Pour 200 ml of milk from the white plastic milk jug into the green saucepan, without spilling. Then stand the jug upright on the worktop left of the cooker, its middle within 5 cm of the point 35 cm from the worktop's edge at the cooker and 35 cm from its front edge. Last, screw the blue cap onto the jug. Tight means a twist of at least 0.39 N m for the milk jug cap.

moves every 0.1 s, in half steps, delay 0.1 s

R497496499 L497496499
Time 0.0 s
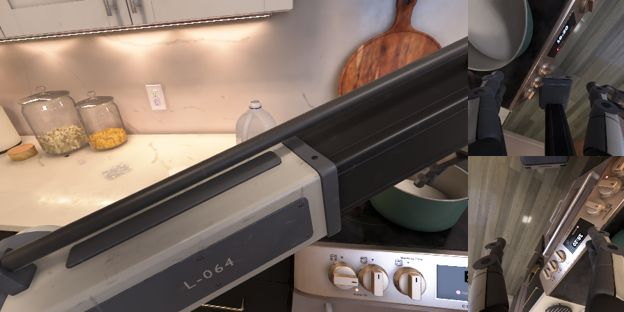C531 R609581283500600500466500594126t500425646i512574647m488574647e589525269 L599579327500600500533500406126t500575645i512426647m488426647e575523319

L491496504
R497498499 L478494511500500496500
L457490523503500492500
L435484538505500490500
L418482549506502487500
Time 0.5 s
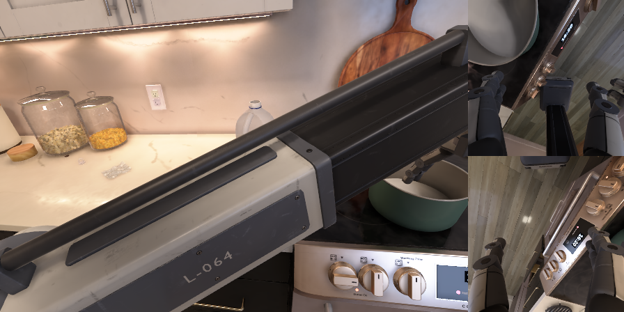C531 R609581283500600500466500594126t500425646i512574647m488574647e589525269 L593578331504600501533500406126t500575645i512426647m488426647e570523321

L407482554505502485500
L403482555504500483500
L402482556506500483500
L401484554507502484500
L401484554507502484500
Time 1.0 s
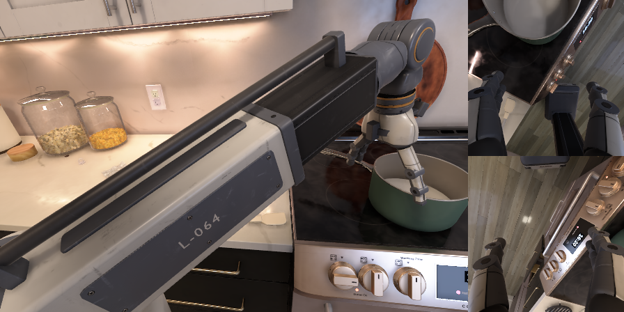C531 R609581283500600500466500594126t500425646i512574647m488574647e589525269 L568573346519598506532499405126t500575645i512426647m488426647e539521329

L401484554507500484500
L401484554507500484500
L401486554506502483500
L401486554506502483500
L401486554506500483500
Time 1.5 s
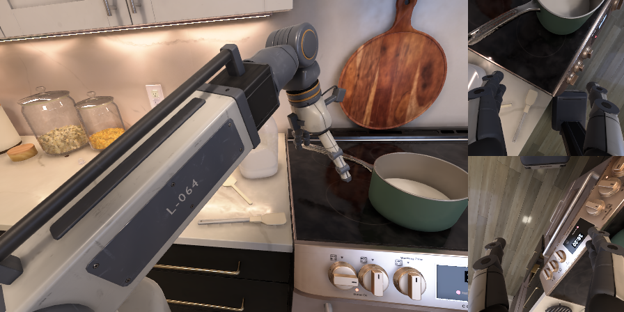C531 R609581283500600500466500594126t500425646i512574647m488574647e589525269 L542570362535593511531500405126t500575645i512426647m488426647e508522337

L403488553506500483500
L403492553506502483500
L401496554507502480500
L402500556507500480500
L402506558508500477500
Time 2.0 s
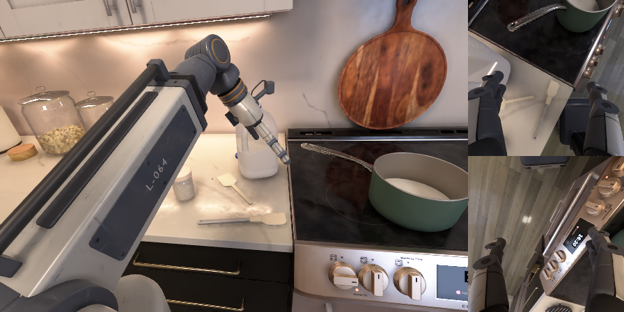C531 R609581283500600500466500594126t500425646i512574647m488574647e589525269 L516568377551585515529499404126t500575645i512426647m488426647e479524345

L407514560509500475500
L413522562509502473500
L422532569508504471500
L435542575510504470500
L450552580511504468500
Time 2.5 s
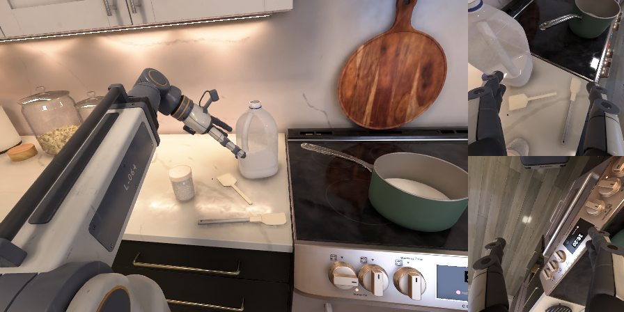C531 R609581283500600500466500594126t500425646i512574647m488574647e589525269 L493574395571568519527499404126t500575645i512426647m488426647e452536357

L466558582510506466500
L483564584508508467500
L501568584508510467500
L514568578508510467500
L519562570505510470500
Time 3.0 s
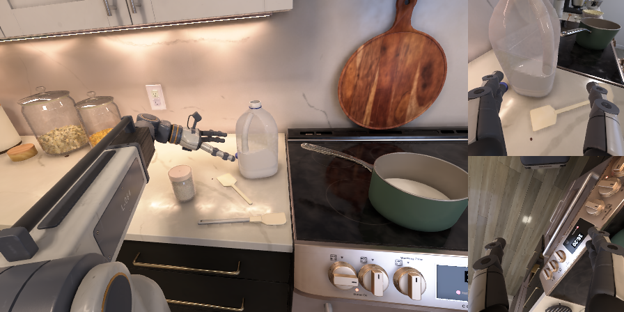C531 R608581283500600500466500594126t500425646i512574647m488574647e589525269 L489591418590540517519500402126t500575645i512426647m488426647e437561380

L520548552504508477500
L518532534504506483500
L510516515
L503504503501500497500
hold
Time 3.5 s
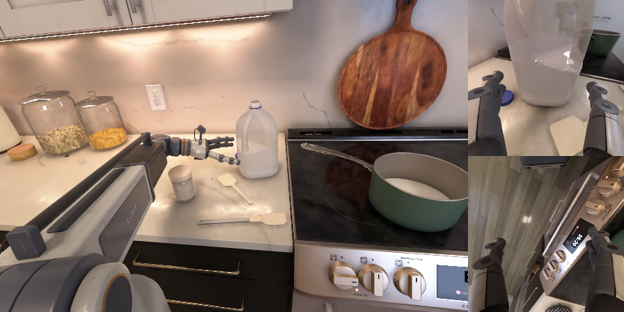C531 R608581283500600500466500594126t500425646i512574647m488574647e589525269 L493601429596524513513500401126t500575645i512426647m488426647e436580396

hold
L499496498
hold
hold
L499492496
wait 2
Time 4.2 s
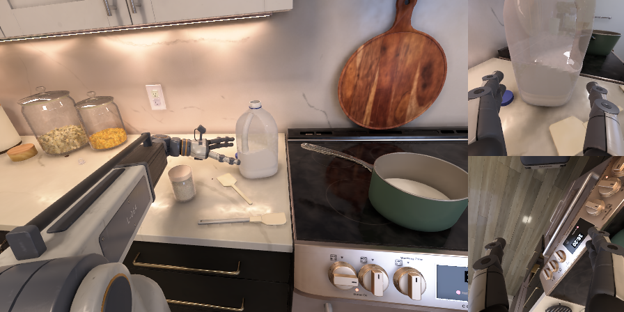C531 R608581283500600500466500594126t500425646i512574647m488574647e589525269 L493601429596524513514500401126t500575645i512426647m488426647e436580396

hold
Lt500502499i500498499m500498499
Lt500509495i500491496m500491496
Lt500518488i500481489m500481489
Lt500524483i500476485m500476485
Lt500520484i500479485m500479485
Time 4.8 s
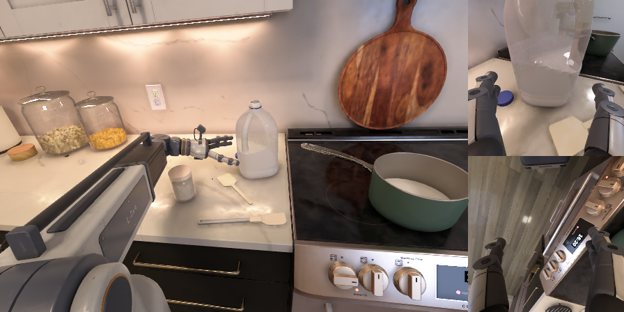C531 R608581283500600500466500594126t500425646i512574647m488574647e589525269 L493600429596524513514500401126t500587639i512415641m488415641e436580396

Li500487490m500487490
Lt500504495
hold
hold
L508498499t500495505i500506504m500506504
L520500501501502497500
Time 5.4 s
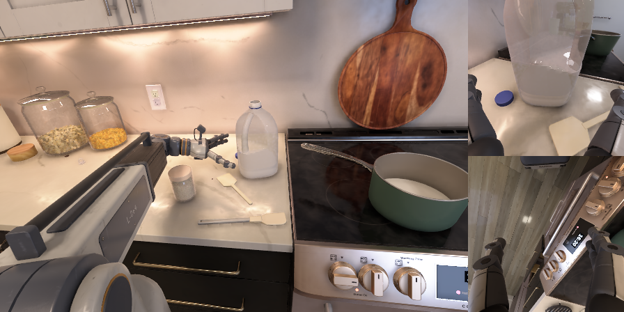C531 R608581283500600500466500594126t500425646i512574647m488574647e589525269 L493600429596524513514500401126t500601626i512398629m488398629e436580396

L534504504
L543506505500502496500t500494505i500505503m500505503
L545504504500502496500t500499501i500500499m500500499
L545504504t500493505i500504503m500504503
L537502502t500498501i500503501m500503501
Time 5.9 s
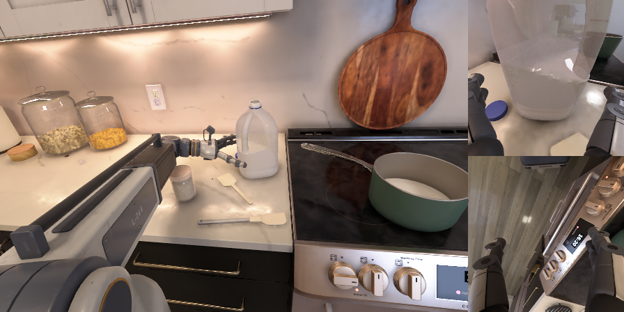C531 R608581283500600500466500594126t500425646i512574647m488574647e589525269 L502602430597521512512500401126t500595632i512405633m488405633e444583398

L529500502t500494504i500504503m500504503
L520498501t500489506i500509505m500509505
L513498499t500498501i500502501m500502501
Lt500504498i500499499m500499499
hold
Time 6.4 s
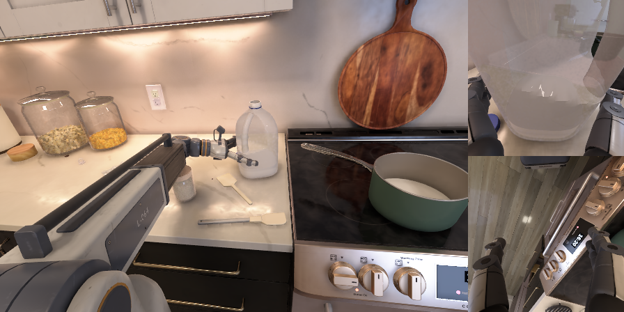C531 R609581283500600500466500594126t500425646i512574647m488574647e589525269 L510603431597521512512500401126t500586638i512412637m488412637e450584399

L499496498
hold
Lt500495504i500504503m500504503
Lt500494505
Lt500493505i500504504m500504504
Lt500496502i500504503m500504503
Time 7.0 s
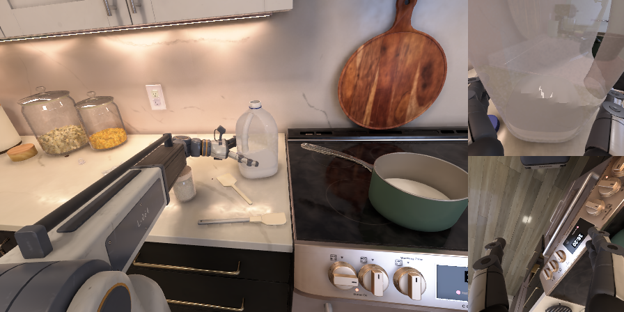C531 R609581283500600500466500594126t500425646i512574647m488574647e589525269 L510603431597521512512500401126t500589637i512411637m488411637e450584399

Lt500499500i500505503m500505503
Li500507504m500507504
hold
L499496498i500504503m500504503
Li500504503m500504503
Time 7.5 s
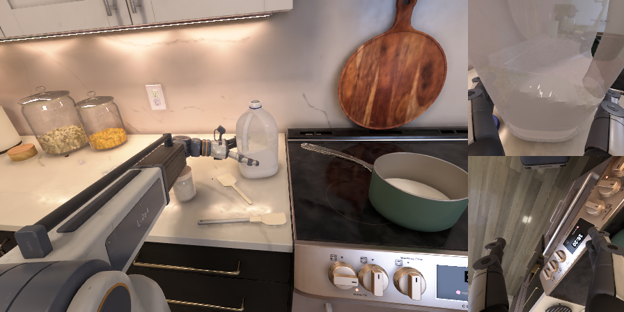C531 R609581283500600500466500594126t500425646i512574647m488574647e589525269 L510603431597521512512500401126t500587638i512418642m488418642e450584399

Li500504503m500504503
Li500501500m500505503
Li500499500m500506503
Li500499499m500507502
Lt500494503i500506502m500506502
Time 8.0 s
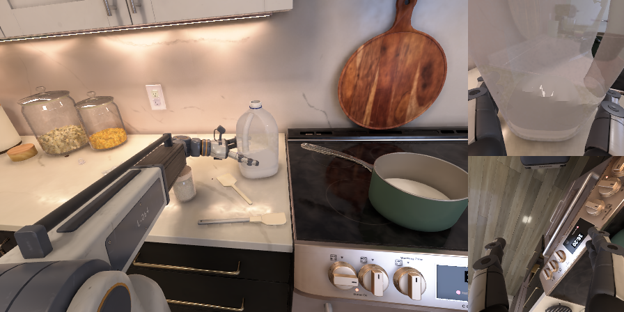C531 R608581283500600500466500594126t500425646i512574647m488574647e589525269 L510603431597521512512500401126t500587638i512421644m488424646e450584399

Lt500481508i500518506m500516505
Lt500468511i500528508m500526506
Lt500469509i500527506m500530506
Lt500467508i500528506m500535504
Lt500467508i500527504m500534503
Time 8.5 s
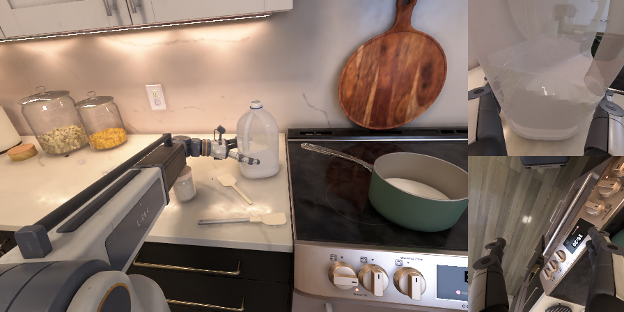C531 R608581283500600500466500594126t500425646i512574647m488574647e589525269 L510603431597521512512500401126t500577643i512432648m488431648e450584399

hold
hold
hold
hold
L499492498499500498500
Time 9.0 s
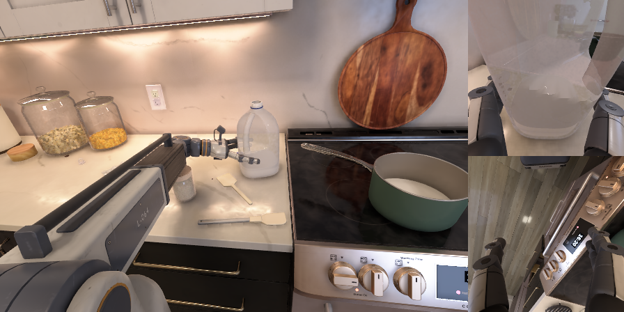C531 R608581283500600500466500594126t500425646i512574647m488574647e589525269 L510603431597521512512500401122t500574644i512436649m488435649e450584399

L499488498501500497500
L499478498500500496500
L499466498502500493500
L499460498501500491500
L499456496501500491500
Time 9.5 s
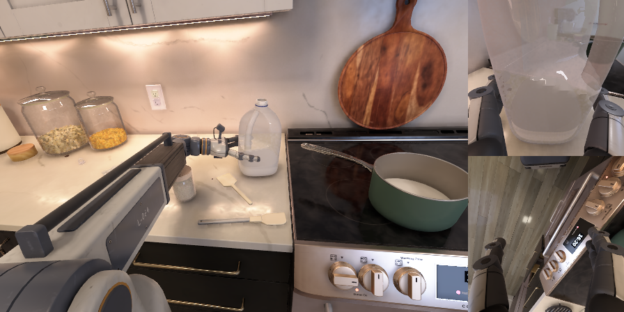C531 R609581283500600500466500594126t500425646i512574647m488574647e589525269 L510600431598518511512500401122t500574645i512436649m488435648e450583399

L499458496501500491500
L497464497503500490500t500471506m500531502
L499472496
L499480496500500496500
L499486496
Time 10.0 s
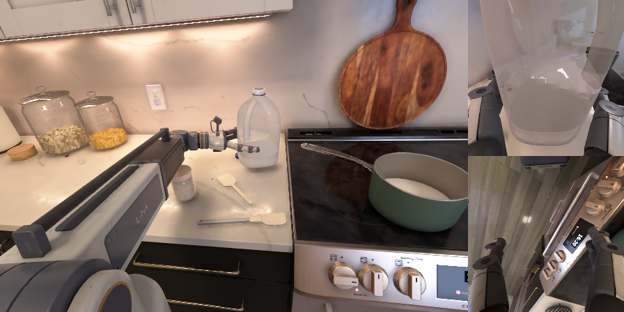C531 R609581283500600500466500594126t500425646i512574647m488574647e589525269 L510592431599512512512500401122t500574645i512436649m488435648e449579399

hold
hold
L499494498501500497500t500472506m500532503
hold
L500492494
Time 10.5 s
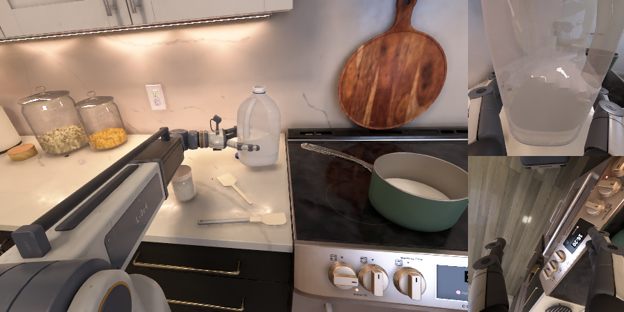C531 R609581283500600500466500594126t500425646i512574647m488574647e589525269 L510591431599511512512500401122t500574645i512436649m488435648e449579399

L499490492499502498500
L499488487499504496500
L497488482498504494500
L498484473496506495500
L497480465493508494500t500473506m500533503
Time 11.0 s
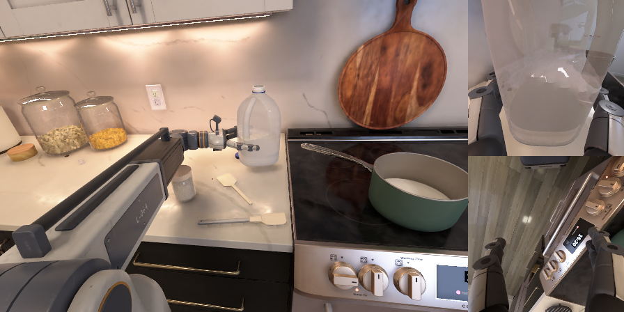C531 R609581283500600500466500594126t500425646i512574647m488574647e589525269 L510590429599509509510499400122t500574645i512436649m488435648e449579398

L500478455491510495500
L501476448491514495500
L503476443490516495500
L508476437489516498500
L512478433489516498500
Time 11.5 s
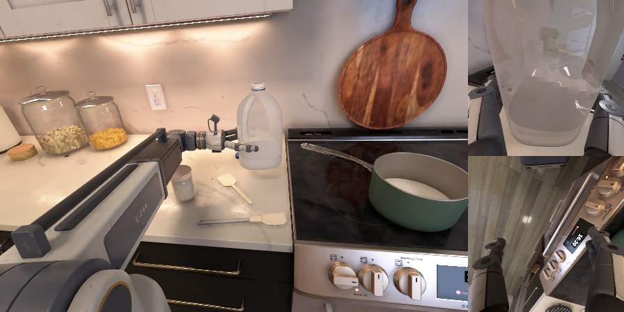C531 R609581283500600500466500594126t500425646i512574647m488574647e589525269 L510586417600506498499491400122t500575644i512436649m488435648e449577393

L517480433487516499500
L519484434487516501500t500474506m500534503
L525488437489516500500
L529492437489514500500
L533494437487514501500
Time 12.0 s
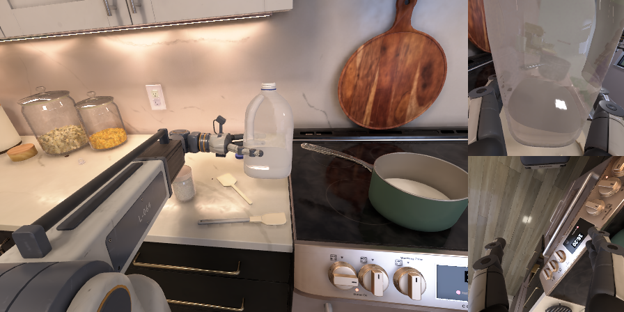C531 R609581283500600500466500594126t500425646i512574647m488574647e589525269 L515582400598505483485479403122t500575644i512436649m488436648e454574385

L536494439488514503500
L538496442490514502500
L540496443490514502500
L542498443490514502500t500475506i500523503m500535503
L542500443488514503500
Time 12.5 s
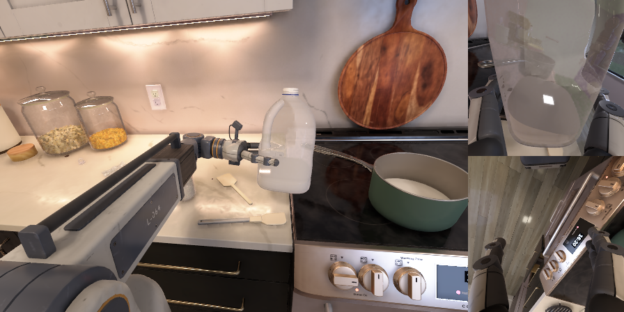C531 R609581283500600500466500594126t500425646i512574647m488574647e589525269 L526583384595506470474469409122t500575644i512436649m488436648e463574377

L543500445488512503500
L543498446490512502500
L543498446490512502500
L543500445491512504500
L543502445491512504500
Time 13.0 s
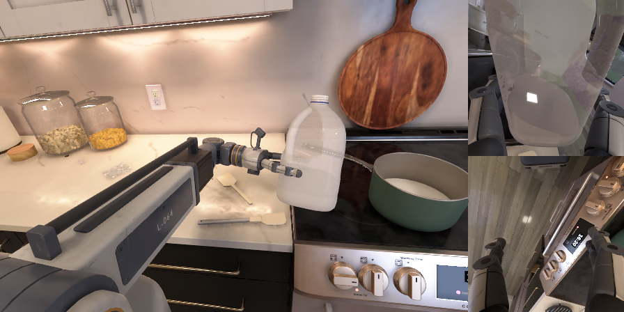C531 R609581283500600500466500594126t500425646i512574647m488574647e589525269 L538584369591505459464459416122t500576644i512437649m488436648e475575371

L543502446489512504500
L543502446489512504500
L545502446491512504500t500476506i500522503m500535502
L546504448491512504500
L547504449491512504500
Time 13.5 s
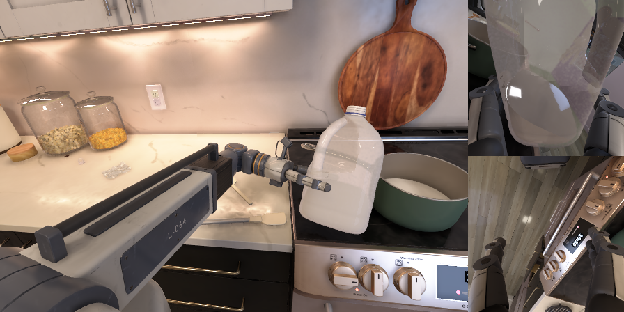C531 R609581283500600500466500594126t500425646i512574647m488574647e589525269 L550586355585505448457450425122t500576644i512437649m488436648e488577364

L545506450491512506500
L545506450491512506500
L546506452491512506500
L542506458491510504500
L537506462493510503500
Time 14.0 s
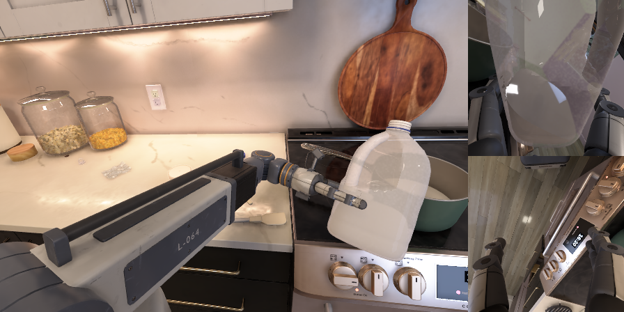C531 R609581283500600500466500594126t500425646i512574647m488574647e589525269 L563589341579505438452442434123t500576644i512437649m488436648e502579358

L531504469493508505500m500536502
L525502475495506504500
L518500480496504501500
L512498487
L505496491498502501500
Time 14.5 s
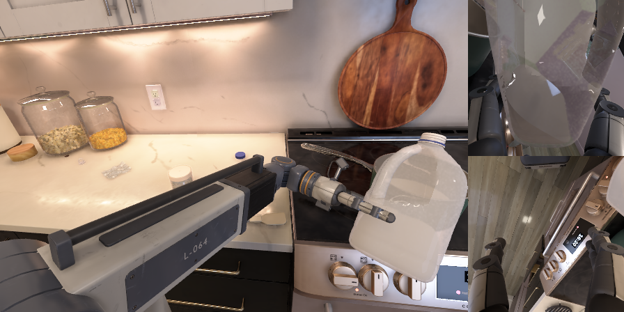C531 R609581283500600500466500594126t500425646i512574647m488574647e589525269 L572592334574505433450437440123t500576644i512437649m488436648e511582355

hold
hold
L499494498497500499500m500537502
hold
hold
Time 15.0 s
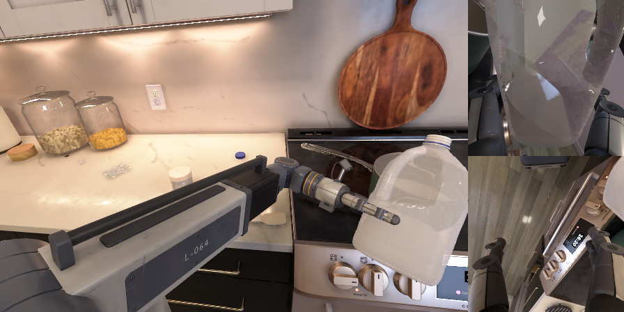C531 R609581283500600500466500594126t500425646i512574647m488574647e589525269 L573592333573505432450436442123t500576644i512437649m488436648e512582355

hold
hold
L497494499
L498494501495500504500
L501494502492500507500
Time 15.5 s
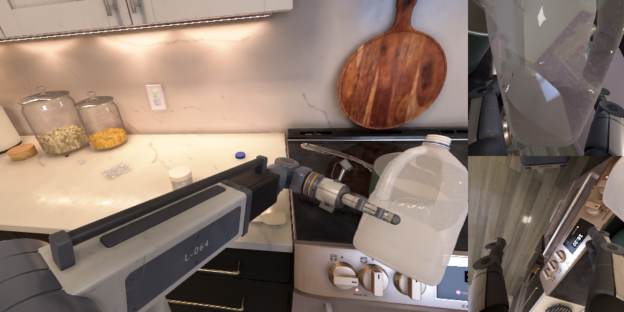C531 R609581283500600500466500594126t500425646i512574647m488574647e589525269 L573592333573504432450436442123t500576644i512437649m488436648e512582355

L501494504488500509500
L501494504485500510500
L502494506484498513500
L504494505484498513500
L504494505485500510500
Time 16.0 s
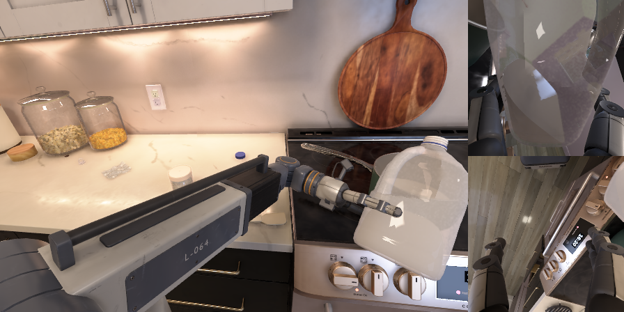C531 R609581283500600500466500594126t500425646i512574647m488574647e589525269 L574592334573504432457426449123t500576644i512437649m488436648e513582357

L503496503487500510500
L501498502490500508500
L500500500493500505500
L499494498499500498500
L499494498499500498500
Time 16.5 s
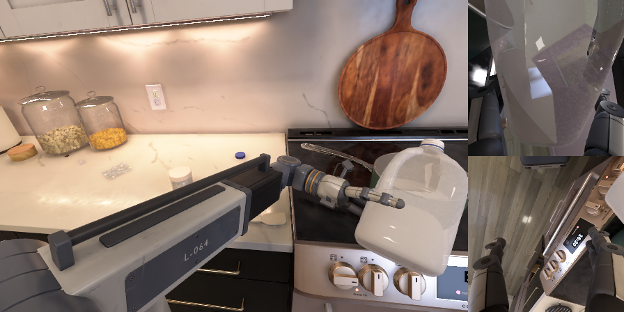C531 R609581283500600500466500594126t500425646i512574647m488574647e589525269 L574592336573503432463418457123t500577643i512438650m488437649e515583358

hold
hold
L497494499
hold
L497492499497500503500
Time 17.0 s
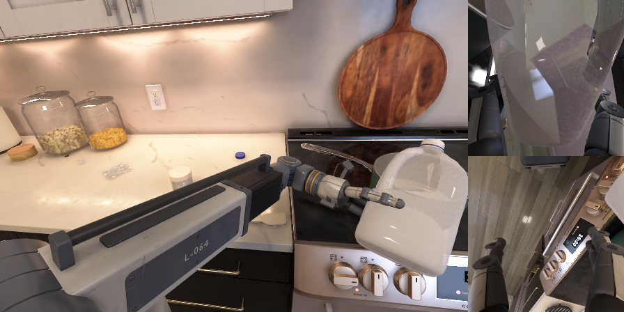C531 R609581283500600500466500594126t500425646i512574647m488574647e589525269 L575592336573503432463418457123t500577643i512438650m488437649e515583358

L499488498490500508500
L500486500487498511500
L501484502485498512500
L501484502485500512500
L501486502485500512500
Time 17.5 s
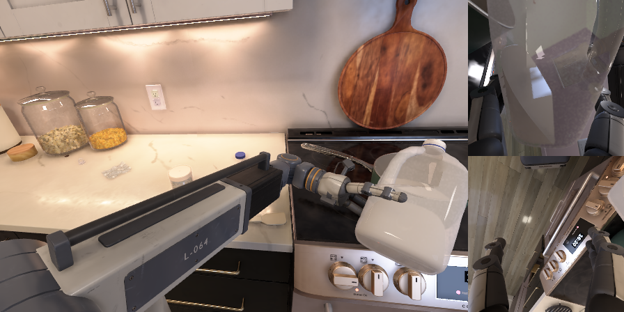C531 R609581283500600500466500594126t500425646i512574647m488574647e589525269 L575590336573503432469413463123t500577643i512438650m488437649e515581358

L501486502485500512500
L503486503484498513500i500519503m500535502
L503486503484498513500
L503488503484498513500
L504488505484500515500
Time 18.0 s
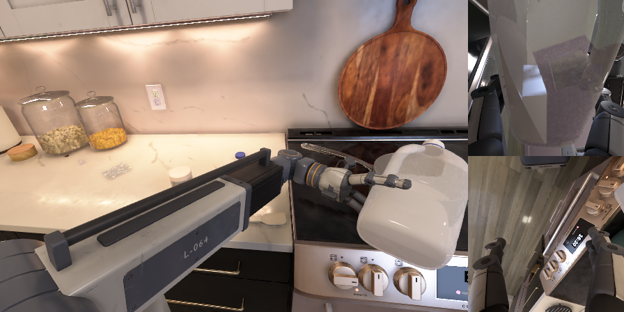C531 R609581283500600500466500594126t500425646i512574647m488574647e589525269 L575587336572502431478406474123t500578643i512439650m488438649e515579359

L504488505484500515500
L504490505485498512500
hold
hold
L501496504490500508500
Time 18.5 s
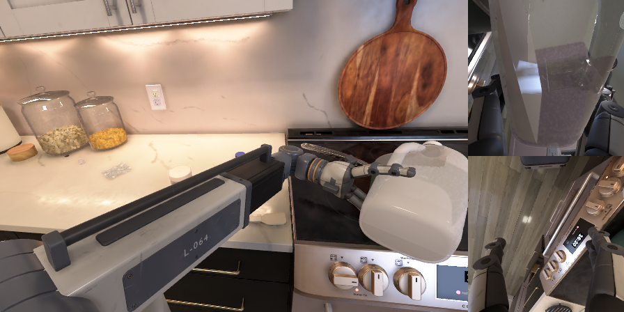C531 R609581283500600500466500594126t500425646i512574647m488574647e589525269 L576584337572501431486402484122t500578643i512439650m488439649e516578360

L504490505486500514500
L505488507482500515500
L505488507482498515500i500517502m500532502
L505488507482498515500
L507490506482500515500
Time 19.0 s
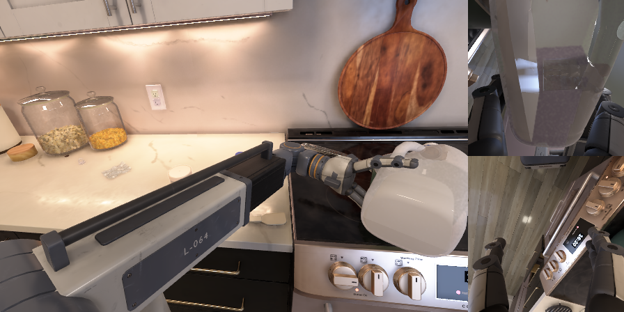C531 R609581283500600500466500594126t500425646i512574647m488574647e589525269 L577581338572500431494400493122t500578643i512440650m488439649e517576361

L507490508482500515500
L506492509482498515500
L506492509482498515500
L507492508484500515500t500456509i500526499m500529499
L507492508484500515500
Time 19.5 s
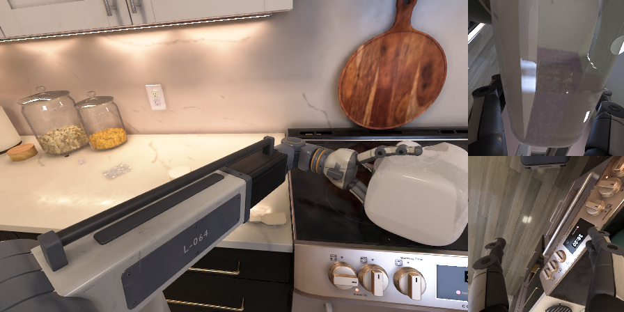C531 R608581283500600500466500594126t500425646i512574647m488574647e589525269 L578578340572499431505400507122t500579642i512440650m488439650e518574363

L507494508482500515500
L507494508482500515500t500456508i500527500
L507496508483500517500t500456507m500531500
L506496509481500518500
L505498507482498515500
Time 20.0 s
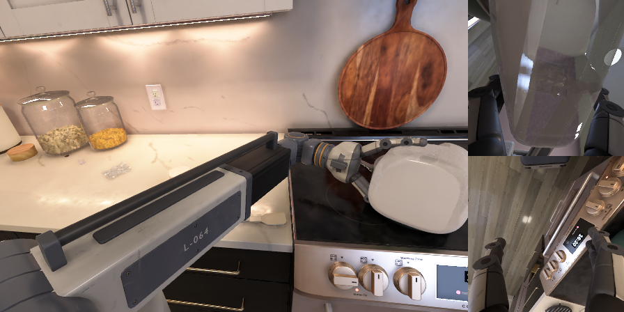C531 R609581283500600500466500594126t500425646i512574647m488574647e589525269 L581575342572498431516403519120t500576644i512440649m488438648e521572365

L501500504487498511500
hold
Lt500457506i500528500m500531500
hold
hold
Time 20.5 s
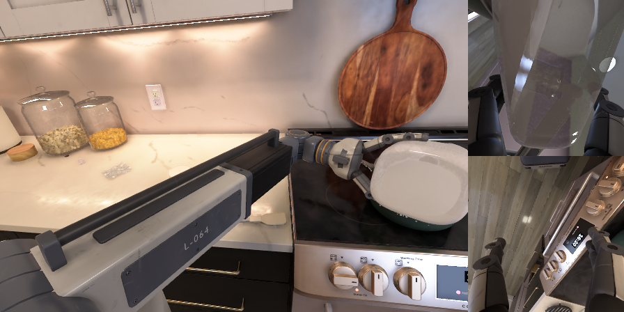C531 R609581283500600500466500594126t500425646i512574647m488574647e589525269 L582574344573498432521406526119t500575644i512441649m488439647e521571366

hold
L497506497t500457505m500531500
hold
hold
L494506496499500503500
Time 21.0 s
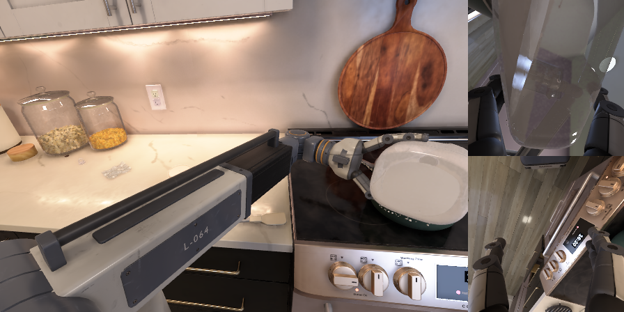C531 R609581283500600500466500594126t500425646i512574647m488574647e589525269 L582574344573498431521406526117t500574644i512441648m488439647e521571366

L490512491509500494500
L485520484516500487500t500457505i500528500m500532500
L484524481521500483500
L484524481525500482500
L484524481525500482500
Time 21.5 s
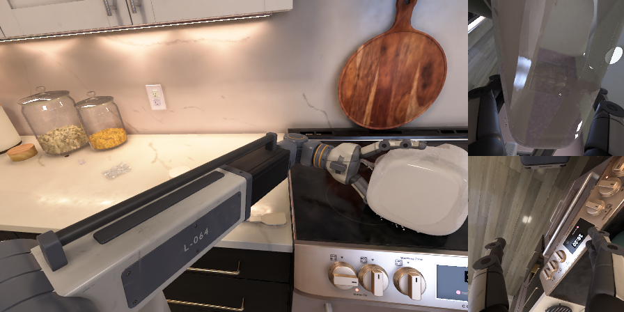C531 R609581283500600500466500594126t500425646i512574647m488574647e589525269 L580577342573498431510401513117t500573645i512441648m488439647e520573364

L485526482524500480500
L486526486524500480500
L489524487525500482500
L489524489525500482500
L491522488524500480500
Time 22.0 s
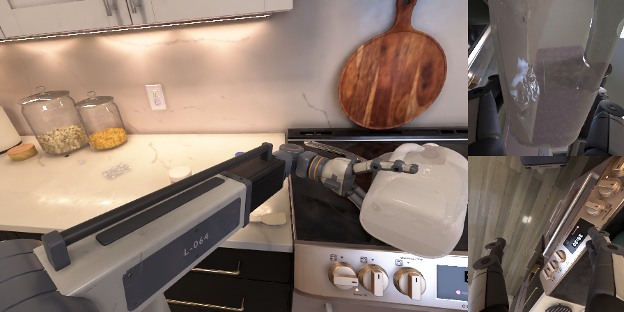C531 R609581283500600500466500594126t500425646i512574647m488574647e589525269 L576583338573501431489401487116t500572645i512440648m488438647e516577360

L492520490524500480500
L493522492524500480500t500458503i500531500
L493520494526500479500
L496518495526500479500
L494508491526502479500
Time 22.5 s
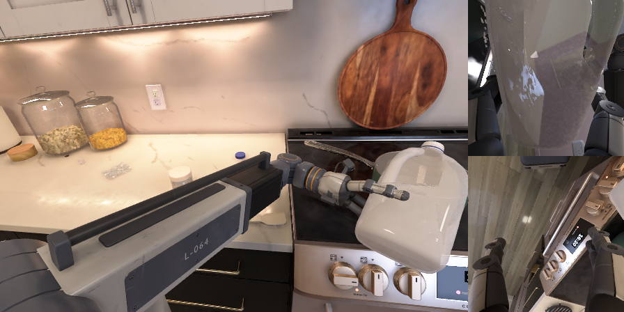C531 R609581283500600500466500594126t500425646i512574647m488574647e589525269 L575590336573503432469412463116t500569646i512437647m488436646e515582358

L491498488525502477500
L490492487522500479500
L491492488519500482500
L492494490516500487500
L495494493512500491500
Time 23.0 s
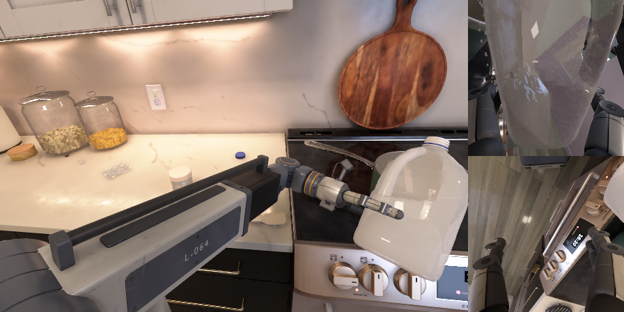C531 R609581283500600500466500594126t500425646i512574647m488574647e589525269 L573592334573504432454430446116t500569646i512436647m488435646e513582356

L496494495504502494500
hold
L497496499500500500500
hold
hold
